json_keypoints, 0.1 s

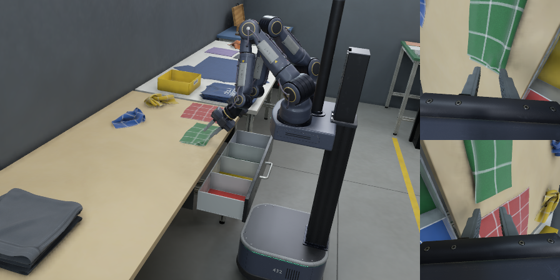R 423 23 867, 67 -4 -75, 74 -3 67, 31. L 431 253 868, 62 7 -78, -77 -14 -63, 32. Base. Camera -50 1929 1633, 25 -87 -42, -95 -31 8
{"right": {"points": [343.3, 27.8, 956.8, 404.1, 24.2, 850.2, 442.3, 22.5, 884.4]}, "left": {"points": [356.1, 244.1, 961.0, 410.9, 249.5, 851.2, 450.8, 256.6, 883.9]}, "base": [0.0, 0.0, 0.000]}

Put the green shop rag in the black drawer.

{"right": {"points": [356.2, 17.8, 971.1, 406.3, 14.2, 858.6, 450.4, 11.8, 892.0]}, "left": {"points": [368.6, 236.2, 974.0, 412.1, 242.9, 859.1, 456.5, 253.9, 889.7]}, "base": [0.1, -0.1, 0.000]}
